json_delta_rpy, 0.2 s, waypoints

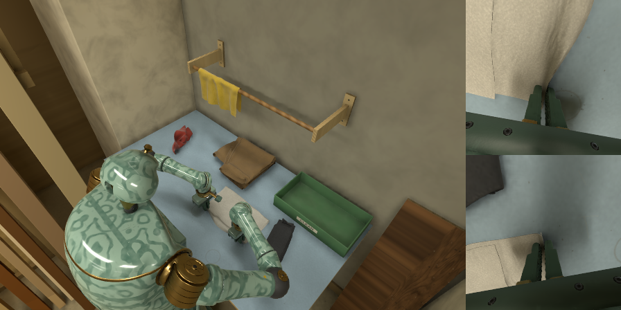R 396 -116 13, 0 -1 -100, -100 1 0, 7. L 398 127 13, 1 1 -100, -100 0 -1, 8. Base. Camera -45 -548 1158, 49 52 -70, 71 -70 -2

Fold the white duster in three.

{"right": {"position": {"x": 0.5, "y": -0.6, "z": -2.4}, "rotation": {"roll": -0.1, "pitch": -0.1, "yaw": 0.0}, "grip": 0.03}, "left": {"position": {"x": 0.4, "y": -0.3, "z": -2.4}, "rotation": {"roll": 0.1, "pitch": 0.0, "yaw": 0.1}, "grip": 0.02}, "base": {"forward": 0.1, "left": 0.2, "turn_left": 0.0}}
